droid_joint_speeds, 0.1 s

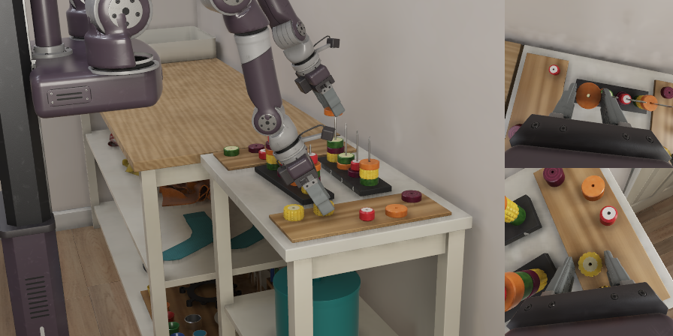R joints -4 34 88 48 -152 21 -9, 457 -196 32, 48 -13 -87, -26 -97 0, 56. L joints -13 57 13 85 -122 8 -46, 605 93 153, 50 1 -86, 2 -100 0, 45. Torso joints 906. Base. Camera -131 -1592 638, 28 90 -33, 95 -31 -4

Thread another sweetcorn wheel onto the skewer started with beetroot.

[0.00, 0.07, 0.02, -0.06, -0.03, 0.02, 0.03, 0.41, -0.01, 0.12, -0.03, -0.10, 0.04, 0.00, -0.04, 0.54, 0.000, 0.000, 0.000, 0.00]
